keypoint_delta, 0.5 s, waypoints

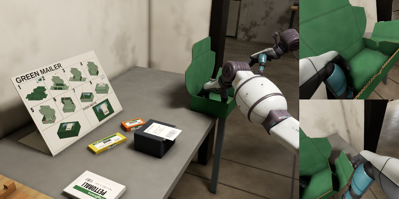R 511 488 1369, -51 76 -39, -34 24 91, 104, tips 21 -5 153, 30 120 154, 6 120 155. L 300 572 1179, 10 99 13, 65 4 -76, 64, tips 21 -16 152, 30 -100 155, 6 -101 154. Base. Camera 596, 0 42 91, 100 0 0

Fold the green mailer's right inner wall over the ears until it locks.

R480513452488570588437417536t500501500i500500500m500500500 L499515500504501497499501505t497500501i500500500m500494502 B500500500
